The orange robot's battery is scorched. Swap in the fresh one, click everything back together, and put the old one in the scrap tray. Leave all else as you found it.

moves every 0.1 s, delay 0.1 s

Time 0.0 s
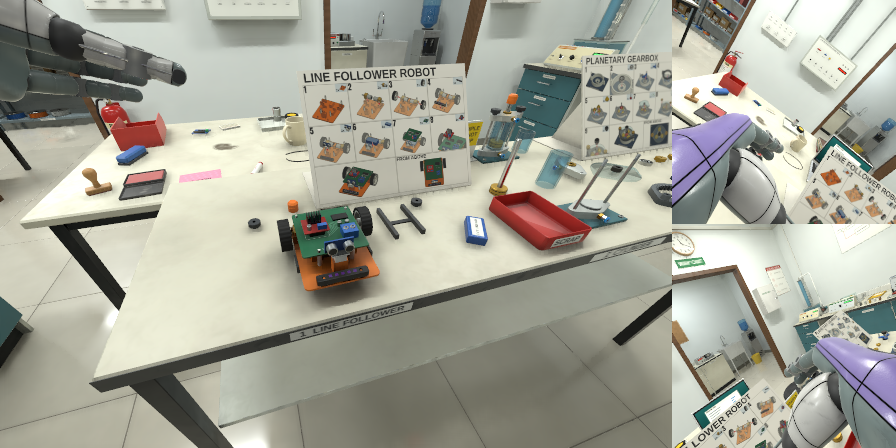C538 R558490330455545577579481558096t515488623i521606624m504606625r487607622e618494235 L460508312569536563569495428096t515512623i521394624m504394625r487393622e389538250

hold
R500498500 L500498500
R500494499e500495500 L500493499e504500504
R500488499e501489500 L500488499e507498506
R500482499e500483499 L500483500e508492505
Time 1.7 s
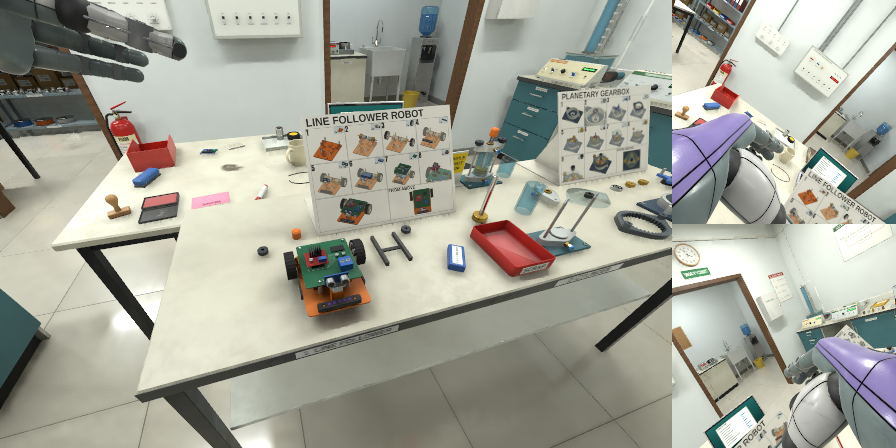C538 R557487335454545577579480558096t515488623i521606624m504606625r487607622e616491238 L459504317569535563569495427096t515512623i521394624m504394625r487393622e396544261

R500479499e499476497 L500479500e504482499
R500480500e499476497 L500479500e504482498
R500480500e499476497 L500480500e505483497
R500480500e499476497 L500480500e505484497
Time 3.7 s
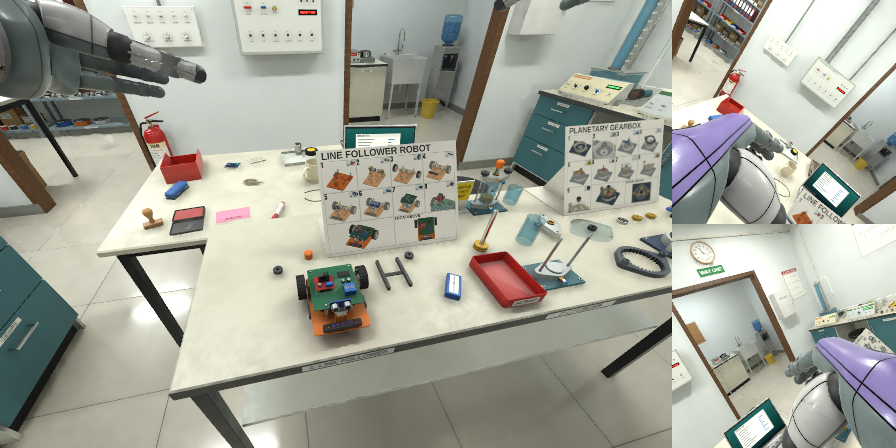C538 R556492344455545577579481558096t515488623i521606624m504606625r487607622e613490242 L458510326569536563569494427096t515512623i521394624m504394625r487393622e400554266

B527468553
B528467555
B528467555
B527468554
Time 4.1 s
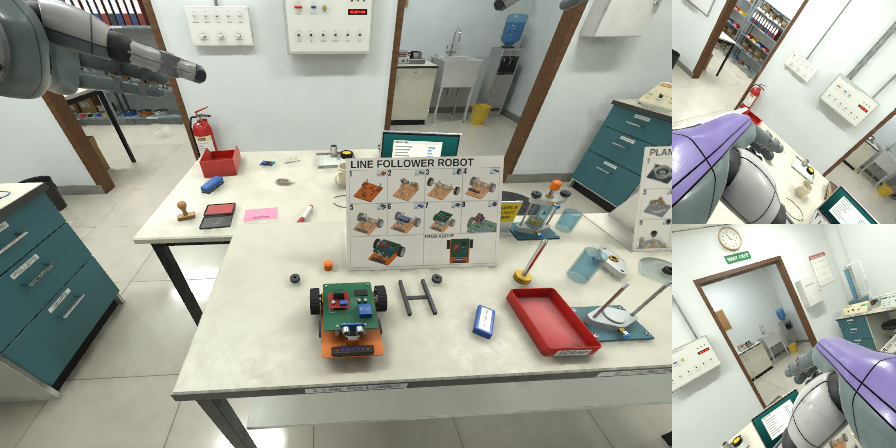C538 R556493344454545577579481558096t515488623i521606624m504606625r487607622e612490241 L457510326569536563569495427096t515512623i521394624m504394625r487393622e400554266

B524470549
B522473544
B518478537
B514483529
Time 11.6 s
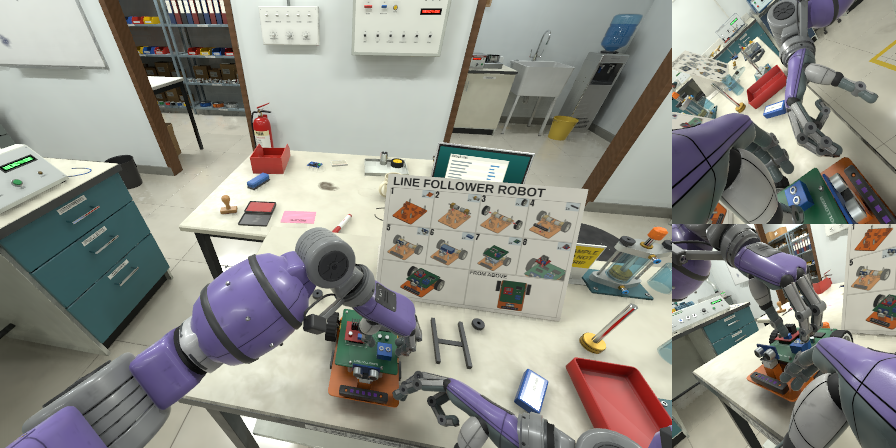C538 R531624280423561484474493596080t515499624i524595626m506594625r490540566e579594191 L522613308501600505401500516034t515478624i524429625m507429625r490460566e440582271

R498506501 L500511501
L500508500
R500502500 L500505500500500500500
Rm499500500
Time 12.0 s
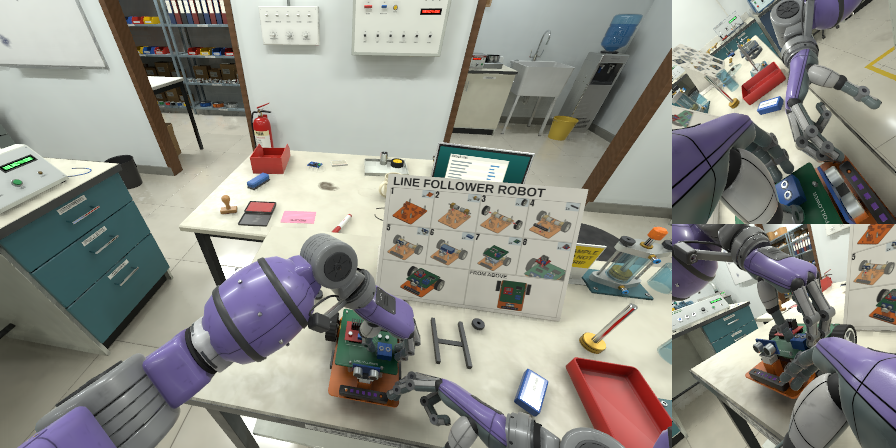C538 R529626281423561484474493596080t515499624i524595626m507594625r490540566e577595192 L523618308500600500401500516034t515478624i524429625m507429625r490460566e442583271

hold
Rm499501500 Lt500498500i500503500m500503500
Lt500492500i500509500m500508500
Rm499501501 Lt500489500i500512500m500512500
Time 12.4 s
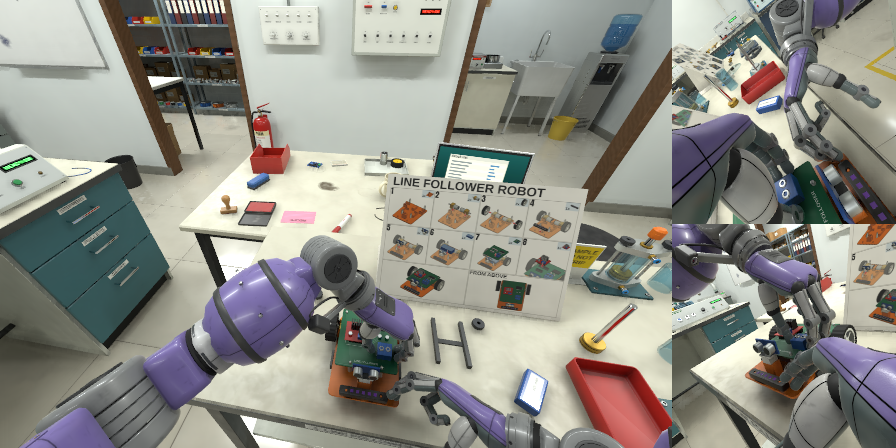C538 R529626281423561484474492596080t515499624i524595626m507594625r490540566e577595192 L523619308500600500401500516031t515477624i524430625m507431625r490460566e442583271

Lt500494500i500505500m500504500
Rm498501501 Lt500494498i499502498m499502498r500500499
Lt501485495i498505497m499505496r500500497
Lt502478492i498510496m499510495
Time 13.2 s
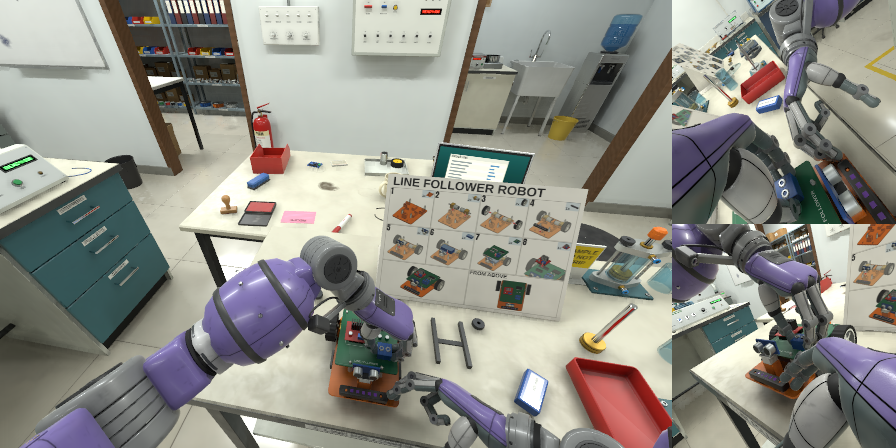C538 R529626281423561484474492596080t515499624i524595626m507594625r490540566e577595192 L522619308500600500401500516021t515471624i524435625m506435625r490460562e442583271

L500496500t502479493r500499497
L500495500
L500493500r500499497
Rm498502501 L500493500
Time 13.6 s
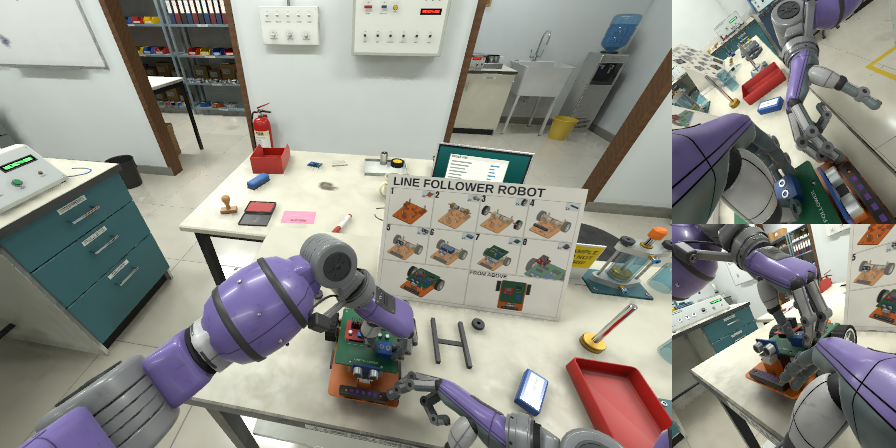C538 R529626281423561484474492596080t515499624i524595626m507594625r490540566e577595192 L523618308500600500401500516021t515471624i524436625m507435625r490459558e442583271

L500491501
L500491501r500499499
Rm497502500 L501494500
hold
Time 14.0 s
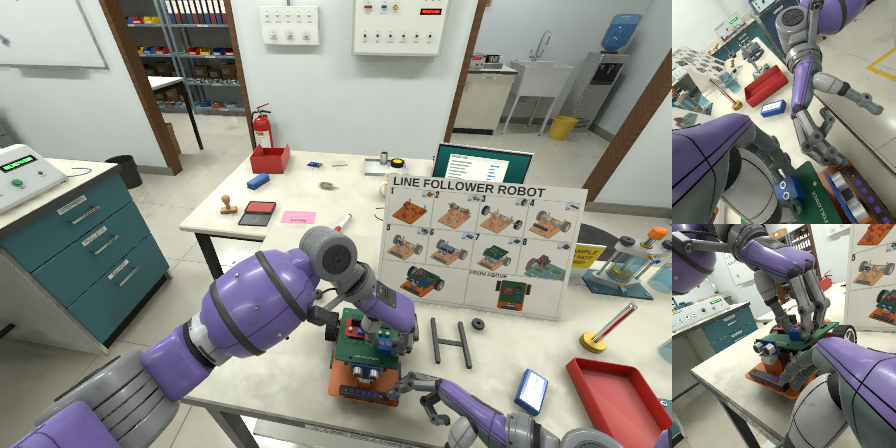C538 R529626281422561484474492596080t515499624i524595626m507594626r490540566e577595192 L523614308500600500401500516021t515471624i524436625m507435625r490457556e442582272

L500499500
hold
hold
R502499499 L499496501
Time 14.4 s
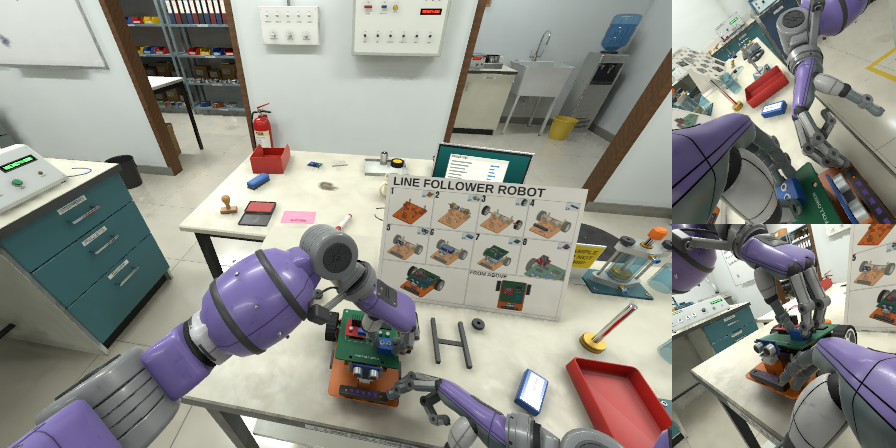C538 R529626281422561484474492596080t515499624i524595626m506595625r490540566e577595192 L523614308500600500401500516020t515471624i524436625m507436625r490457556e442581272

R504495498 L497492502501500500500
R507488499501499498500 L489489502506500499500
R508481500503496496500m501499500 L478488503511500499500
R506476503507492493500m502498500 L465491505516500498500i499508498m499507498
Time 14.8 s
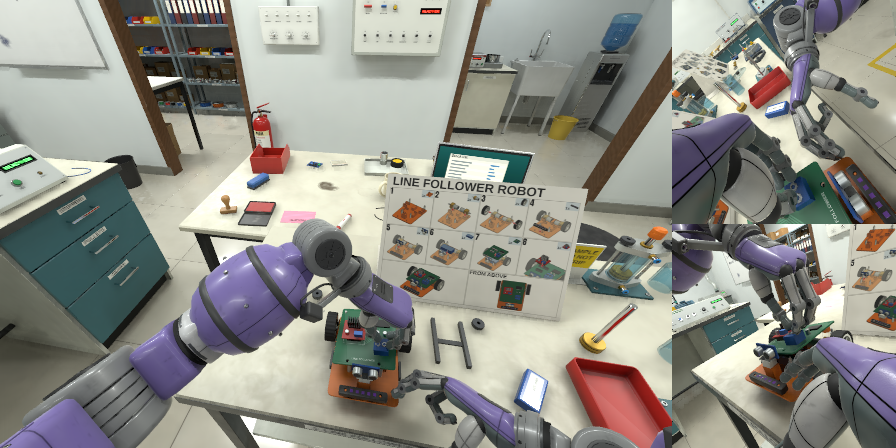C538 R531623280424563484473492596081t515499624i524595626m504596626r490540566e579594192 L519610309501600506401500516000t516456619i523444623m506443622r490457556e440581272

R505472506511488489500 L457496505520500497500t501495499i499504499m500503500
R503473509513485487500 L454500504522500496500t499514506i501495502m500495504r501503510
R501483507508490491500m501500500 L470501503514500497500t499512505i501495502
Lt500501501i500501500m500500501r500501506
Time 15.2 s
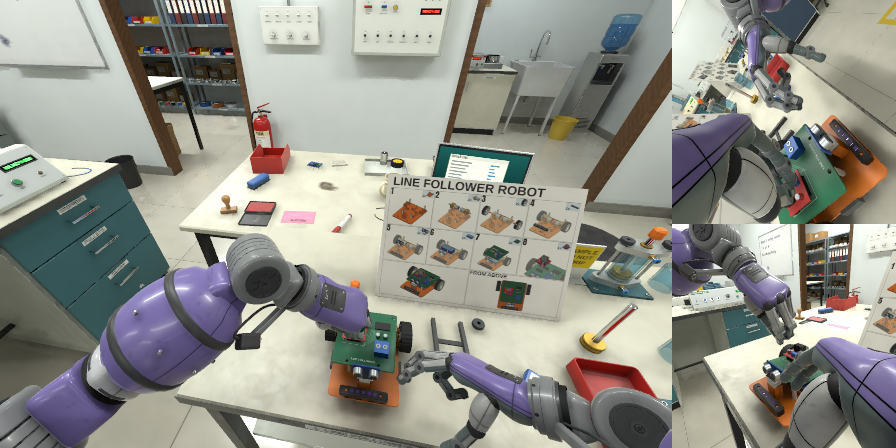C538 R534612283439577483454483587080t515499624i524595625m506594626r490540566e589592199 L502608312506594534401500516001t516459622i523443624m506444624r490459561e421583263

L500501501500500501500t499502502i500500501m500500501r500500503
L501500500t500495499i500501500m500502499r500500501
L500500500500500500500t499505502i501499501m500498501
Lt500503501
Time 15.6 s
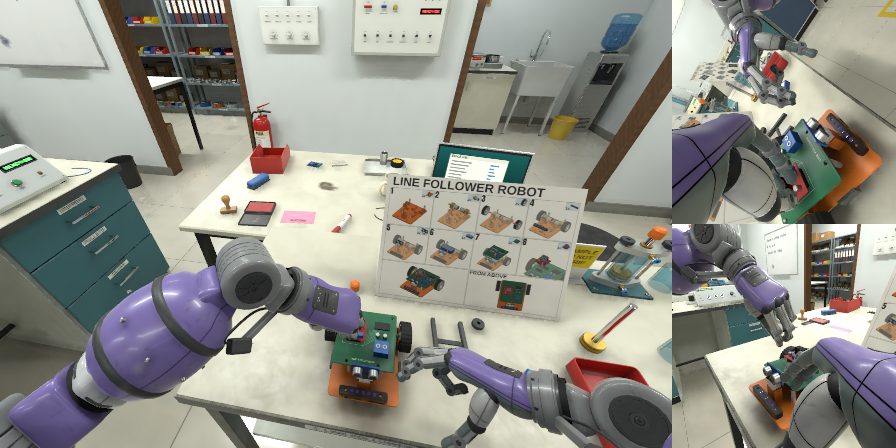C538 R534612283439577482453483587080t515499624i524595626m506594626r490540566e590592201 L501608312505593536401500516003t515461623i523442625m506443624r490460566e418583261

hold
Lt500502500i500499500m500499500
L503500499498500500500t500507500i500493500m500494500
L507499499496501500500t500512500i500488500m500488500
L512498498493501500500t500511500i500489500m500489500
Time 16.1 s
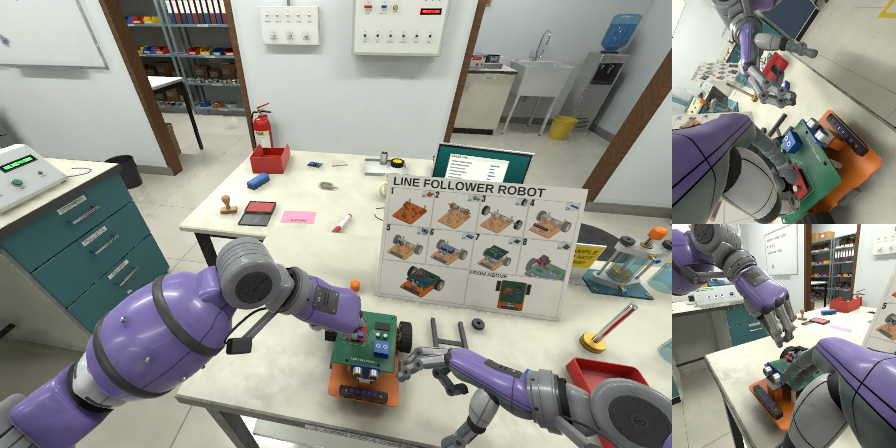C538 R534612283439577482453483587080t515499624i524595626m506594626r490540566e590592201 L502608312506594535401500516011t515466624i524440625m506440625r490460566e419583261

L517497497490502500500
L519498497488502500500t500503500
L520499497487502500500
L519501497487502500500
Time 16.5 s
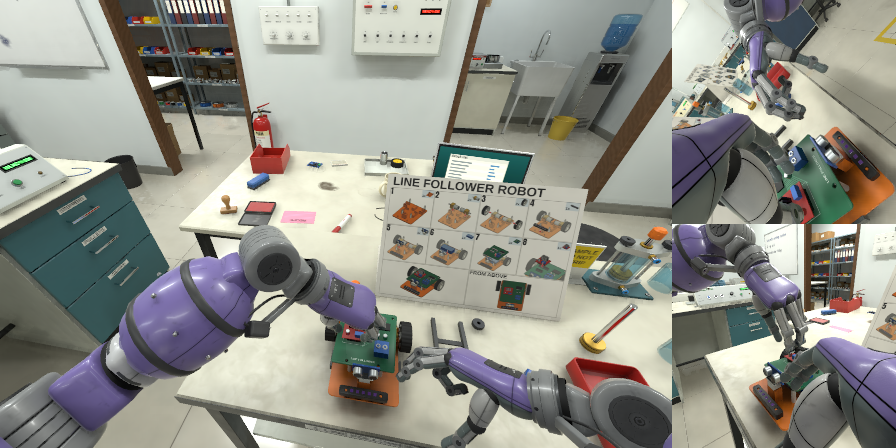C538 R534612283439577482453483587080t515499624i524595626m506594626r490540566e590592201 L508607311507598521402503518032t515477624i524429625m506429625r490460566e426582266

L519504497488502500500
L519506498489502499500
L518507498489502499500
L513508498492501500500
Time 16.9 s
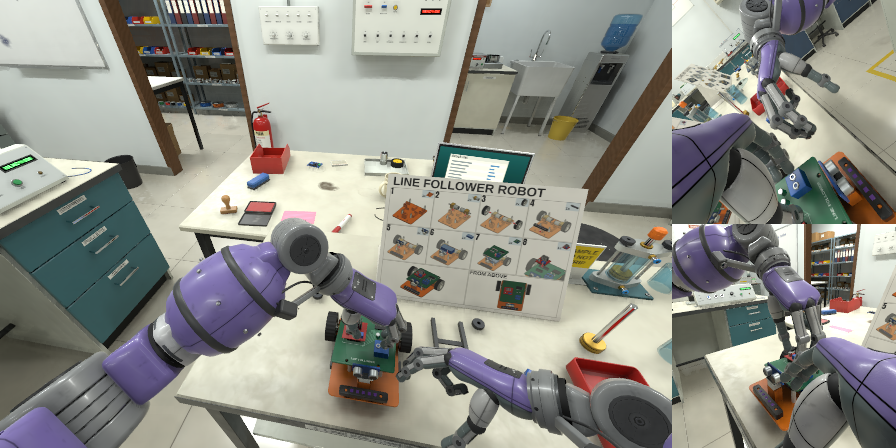C538 R534612283439577482453483587080t515499624i524595626m506594626r490540566e590592201 L517609309507600503402507520033t515477625i524429625m506429625r490460566e435581271

L507511498495500500500
L503512499
L502511499
L501508500
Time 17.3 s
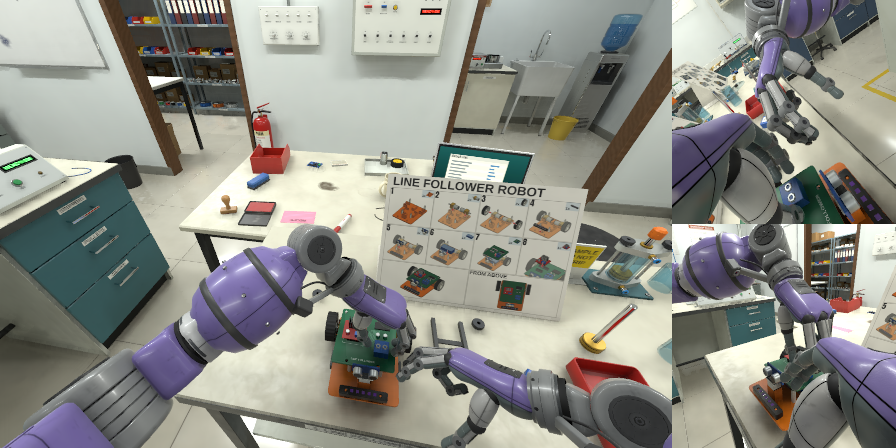C538 R534612283439577482453483587080t515499624i524595626m506594626r490540566e590592201 L520613308508599493403509520033t515477625i524429625m506429625r490460566e440582272

L501506500
hold
hold
Lt500498500i500501500m500501500
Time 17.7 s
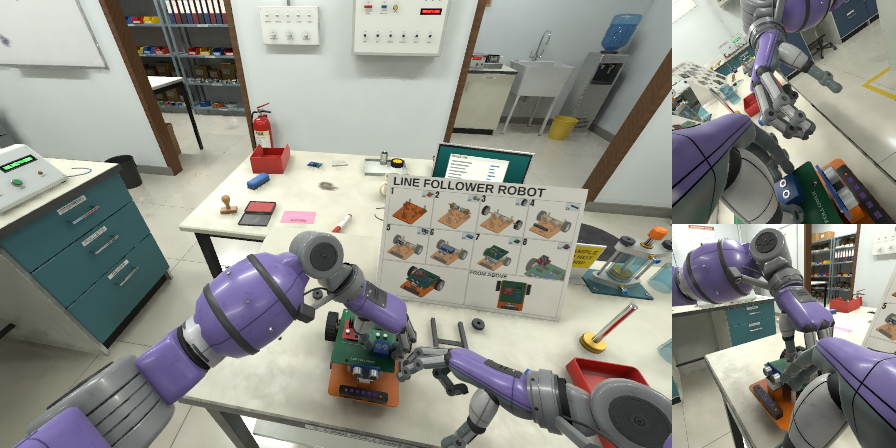C538 R534612283439577482453483587080t515499624i524595626m506594626r490540566e590592201 L521616308508600494403509520033t515477625i524429625m506429625r490460566e441583271

Lt500492500i500507500m500506500
Lt500488500i500512500m500512500
Lt500497500i500502500m500501500
Lt501493498i499501499m500501499r500500499
Lt502484494i498504497m500504496r500500497
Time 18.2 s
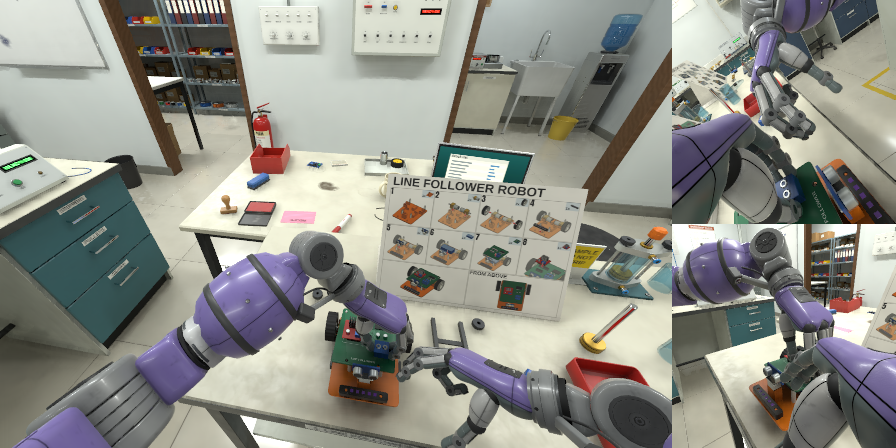C538 R534612283439577482453483587080t515499624i524595626m506594626r490540566e590592201 L521616308508600494403509520023t515473625i525435626m506435626r490460566e441583271

Lt502478492i498509497m500509496
Li499510497r500500497
L501500499500500501500t502480493i499511497m499510496r500500497
L502500500501499502500
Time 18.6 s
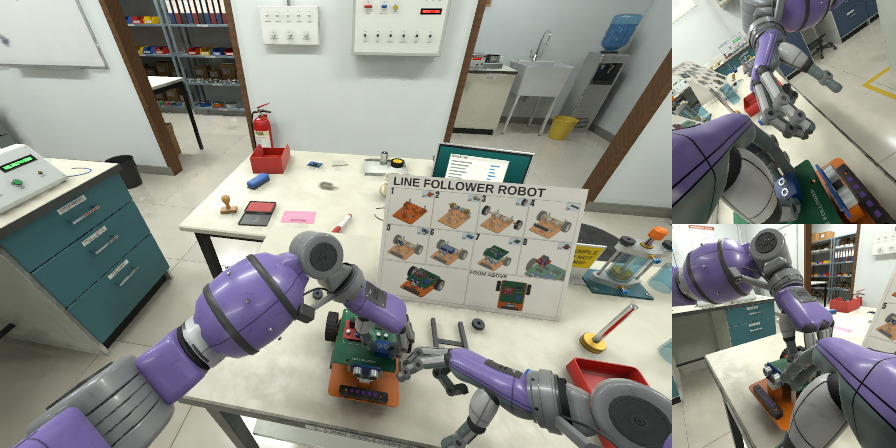C538 R534612283439577482453483587080t515499624i524595626m506594626r490540566e590592201 L521616308508600494402509520021t515470624i524434625m506434624r490460562e441583271

L503499500503498503500r500500497
L503498500503497504500m500510497r500500497
L503497501503497504500
L503495501503497503500t502479493r500499498
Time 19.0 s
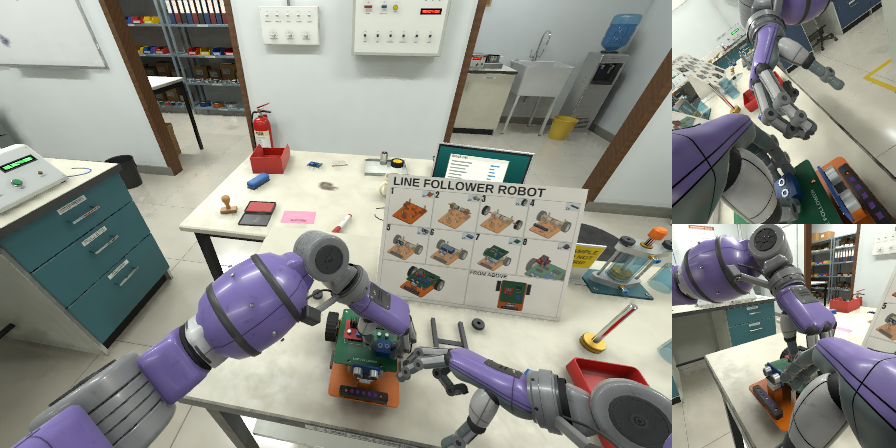C538 R534612283439577482453483587080t515499624i524595626m506594626r490540566e590592201 L522616308504600497402504518021t515470624i524434625m506434624r490460559e441582271

L502493501502498502500
L501491501
L501489501501500501500r499499499
L500492501
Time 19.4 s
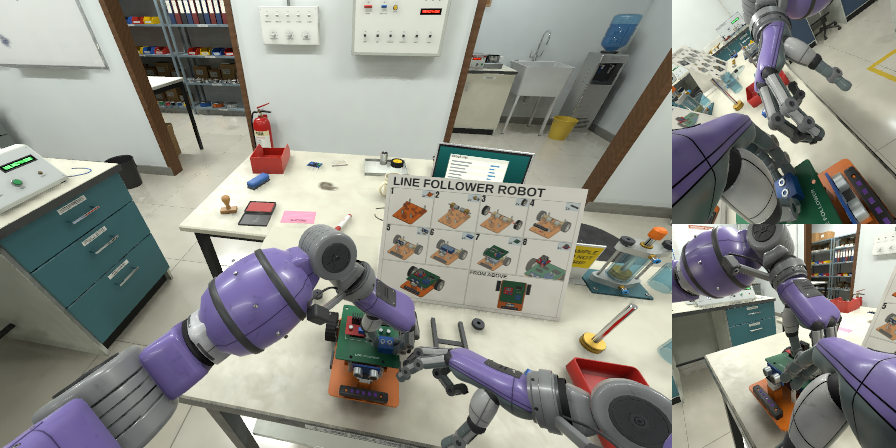C538 R534612283439577482453483587080t515499624i524595626m506594626r490540566e590592201 L522613308500600500401500515021t515470624i524435625m506434625r490459557e442581273

L500496501
Lr500499499
hold
hold
R501497502502498498500 L498498500501500500500
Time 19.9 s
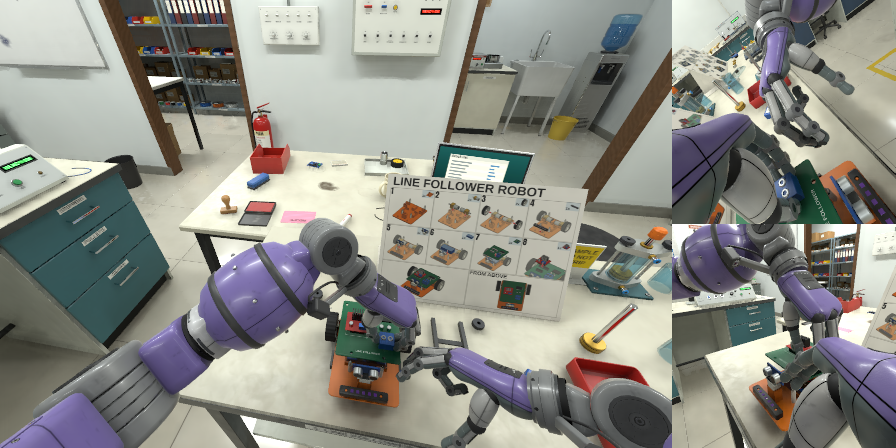C538 R534612283439577482453483587080t515499624i524595626m506594626r490540566e590592201 L523611309500600500401500515021t515470624i524435625m506434625r490457556e442580273

R501493505504495496500 L495495501502500500500
R499490511508491492500 L485493502506500499500
R495488516512487488500 L474492503512500498500
R489488519514484485500 L464494503517500497500
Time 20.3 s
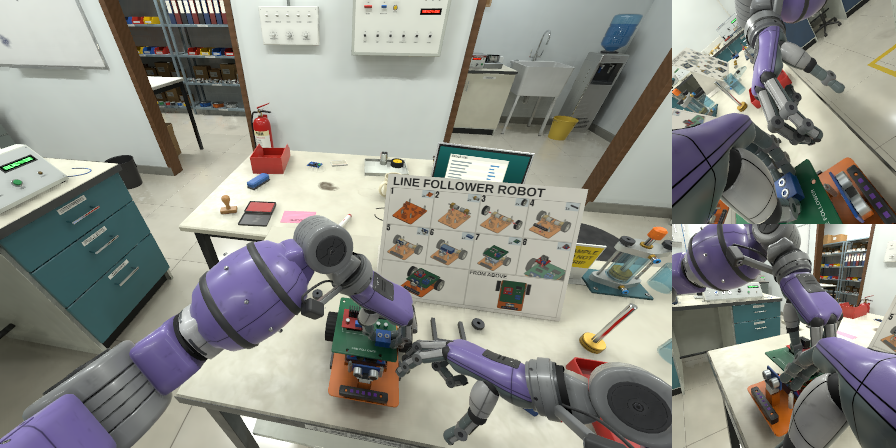C538 R534609286446582483446481582080t515499624i524595626m506594626r490540566e594592206 L519609309500600505401500515021t515470624i524435625m506434625r490457556e438580273

R482491522516482484500 L456496504521500497500
R477494523517481484500 L452500504523500496500
R476497522517481484500e498502555 L452504504523500496500
R476500522517481483500e492502552 L453510504523500497500
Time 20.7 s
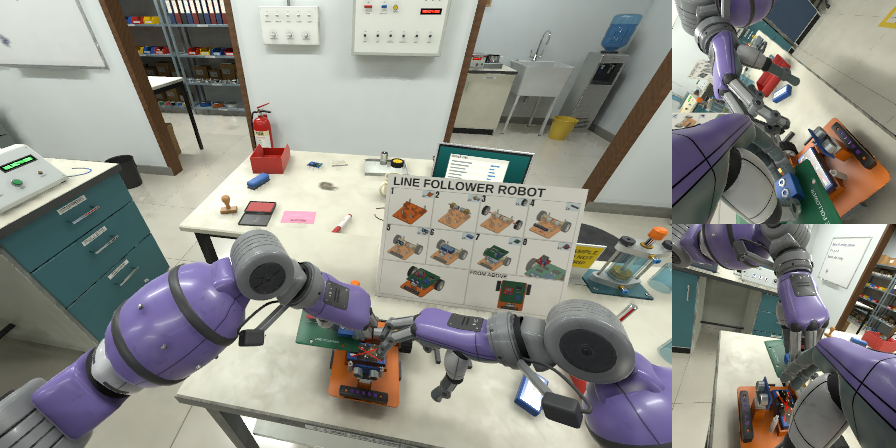C538 R528606295470595493422480560080t515499624i524595626m506594626r490540566e599592228 L502607312505594534401500515021t515470624i524435625m506434625r490457556e419582262

R477504521517481484500e488501546 L456514504523500497500
R480509519516482484500 L462514504520500497500
R482514516515483485500 L470514502516501498500
R487514512512487489500 L481508502511500499500
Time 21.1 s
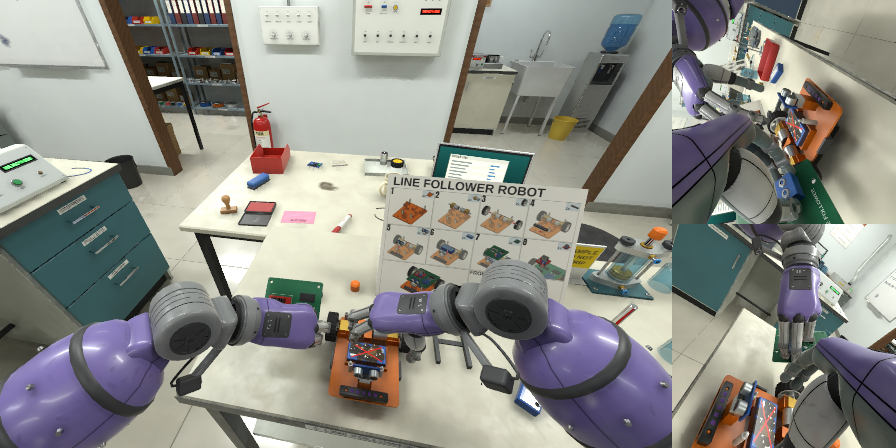C538 R519608305494599512405491531080t515499624i524595625m506594626r490540566e595592249 L483612315510578562401500515021t515470624i524434625m506435625r490457556e402583242

R491510507508491493500 L491504501505500499500
R495506504505495496500
L500501500
hold
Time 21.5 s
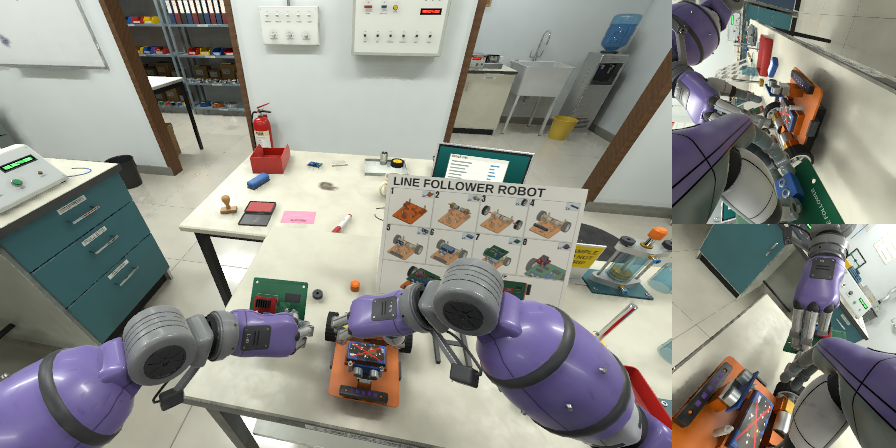C538 R515613309504597525401500516080t515499624i524595626m506594626r490540566e591593254 L478614316511571570401500515021t515470624i524434625m506435625r490457556e398582236

hold
R501505501494500501500
R501511502488500502500
R500517503484500503500
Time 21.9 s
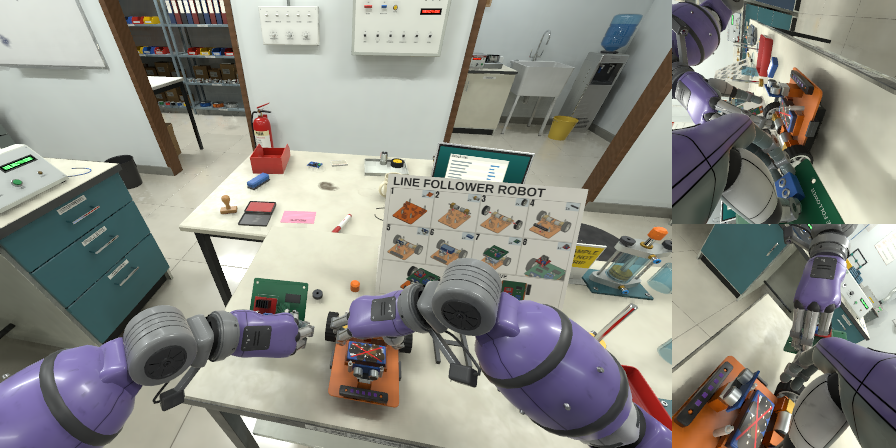C538 R515614310503598520401500515080t515499624i524595625m506594626r490540566e590593256 L478614316511571570401500515021t515470624i524434625m506435625r490457556e398582236

R500520504483500503500
R500518502489500502500
R500513501496500501500
R500509499
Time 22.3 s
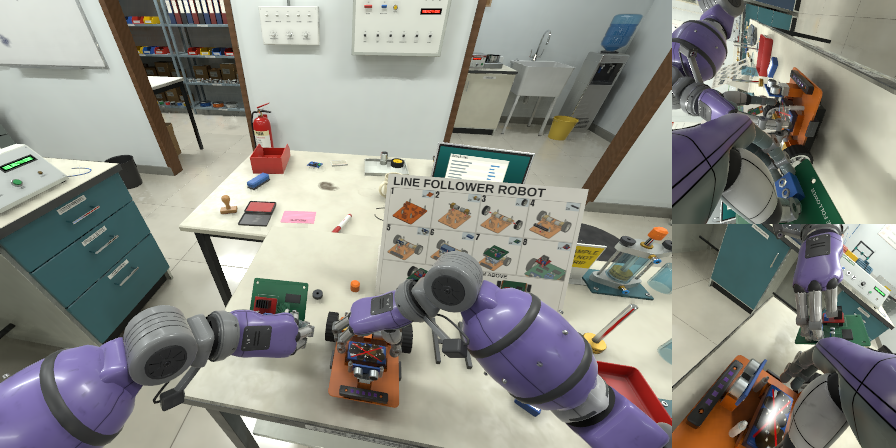C538 R515621310500600501401500515080t515499624i524595625m506594626r490540566e588593258 L478614316511571570401500515021t515470624i524434625m506435625r490457556e398582236

R500505500t500503500i500498500m500498500
Rt500508500i500492500m500492500
R500501500t500512500i500488500m500488500
Rt500502500i499500500m500499500
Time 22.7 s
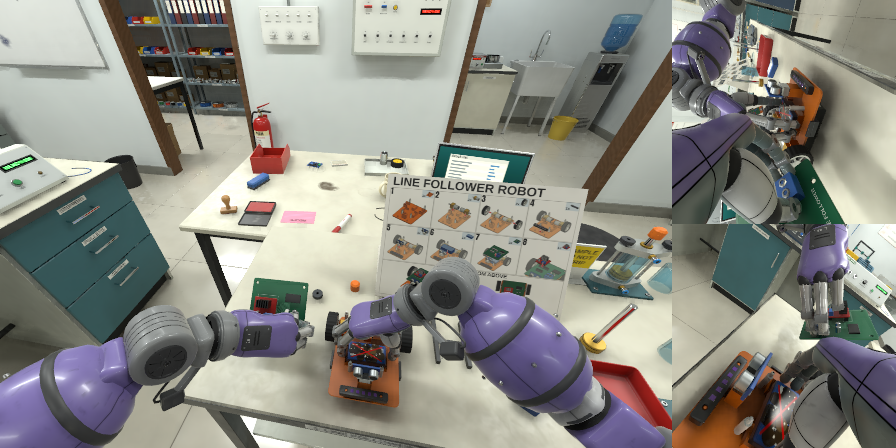C538 R515624310500600500401500515075t515502624i524592626m506592626r490540566e588594257 L478614316511571570401500515021t515470624i524434625m506435625r490457556e398582236

Rt500506500i499500500m500499499r500500498
Rt500507500r500500497
Rt500508500i500496500m500496499
R500500500t501508500i500494500m500495500r500501498 Lt500479493i499510498m499510496
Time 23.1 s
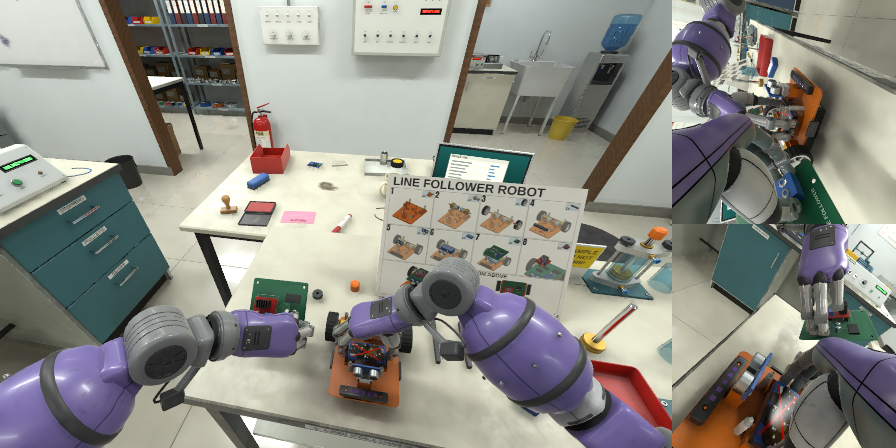C538 R515624310500600500401499515070t515505624i523590625m506590625r490540565e588594257 L478614316511571570401500515021t515470624i524434625m506435625r490457556e398582236

R500499500t501509500m500494500r500501498
R500495500t501511500i500493500m500493500r500501498
R501490500t501513500m500493500r500501498
R502482500500501500500t500514500i500493501m500493500r500500498
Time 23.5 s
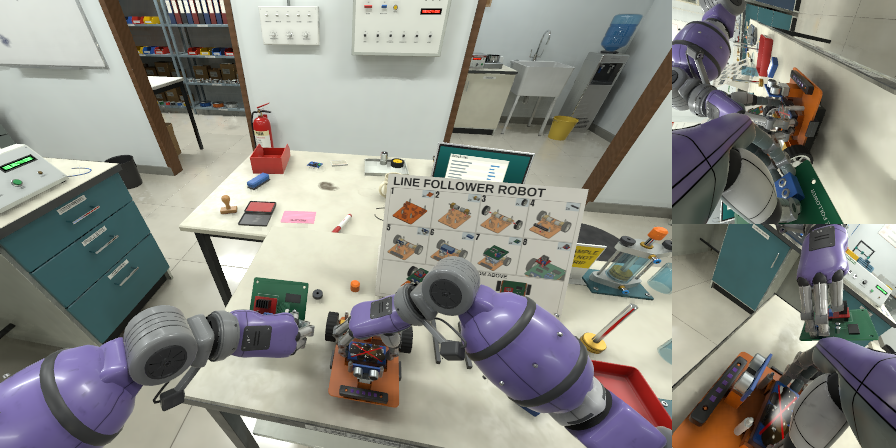C538 R515623310500600500401500515068t515506624i523589625m506589625r490541562e588594257 L478614316511571570401500515021t515470624i524434625m506435625r490457556e398582236

R505475501501502500500t500515499i500492500m500492499r500500498
R514472502503505501500t500516499i500491500m499491499e510494498
R525472502506508502500t501518499r500501498
R537479500508511502500
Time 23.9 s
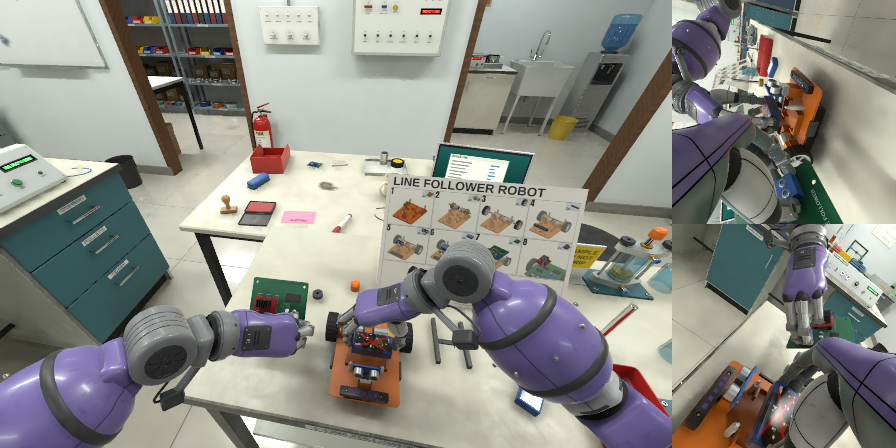C538 R518613310499600502402499519067t515506624i524588625m507588625r490541560e591591258 L478614316511571570401500515021t515470624i524434625m506435625r490457556e398582236

R547485499510514502500t501520499i499490500m500490499
R551491496511515501500t501522498r500500499e531486449
R551495494511515500500e522490443
R552498492511515500500t501524498i500489500m500488499r500501498e512493437
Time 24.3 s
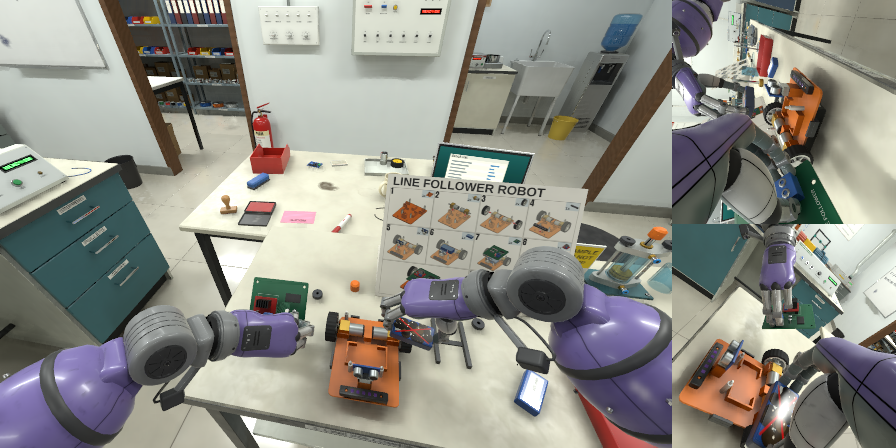C538 R537606311498598517408492537067t515506624i524588625m506588625r490542558e604585242 L478614316511571570401500516021t515470624i524434625m506435625r490457556e398582236

R551500490511515499500t502525498i500488500e501497438
R552502488510516497500e492499440
R551504488507516497500e486500447
R552506487504517497500
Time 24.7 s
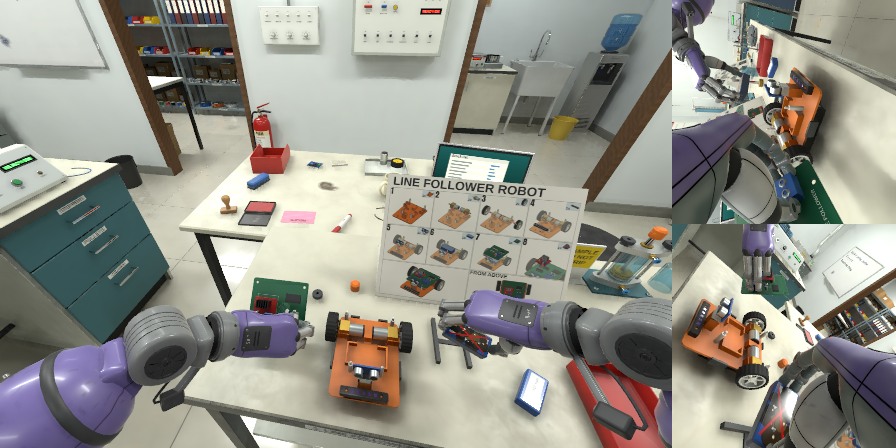C538 R560605307504594533418485556066t515507624i524588625m507588626r490543556e606583215 L478614316511571570401500516021t515470624i524434625m506435625r490457556e398582236

R552508486502517498500
R551509487499516499500
R552510487497516500500
R551511487496516501500
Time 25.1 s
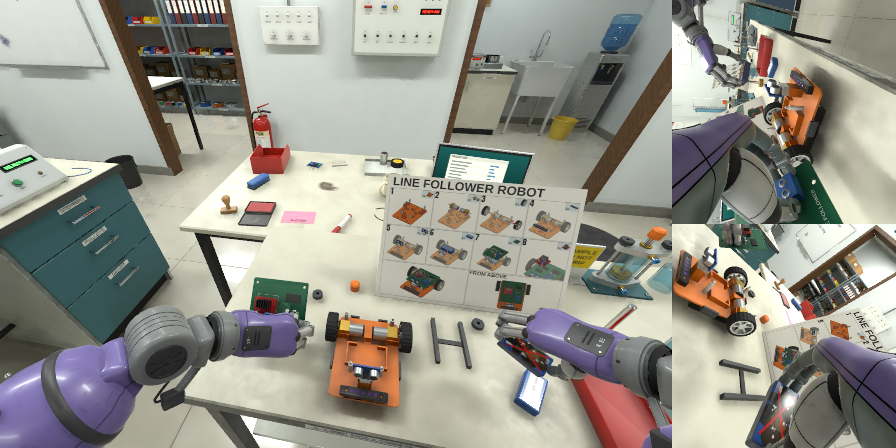C538 R582608302515593534434484573066t516507625i524588625m507588626r490543556e601582198 L478615316511571570401500516021t515470624i524434625m506435625r490457556e398582236

R550512486495516502500
R549513487495516503500e496500493
R548514488495515504500e497502497
R547514489496515504500
